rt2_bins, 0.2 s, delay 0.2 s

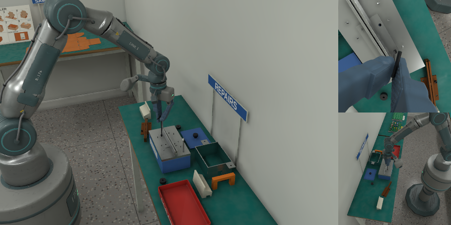R 521 214 172, 1 0 -100, -81 59 -1, 3. Base. Camera 438 -901 898, 9 84 -53, 99 -13 -3

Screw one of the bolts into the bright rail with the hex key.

0 128 128 151 128 128 156 255 128 128 128
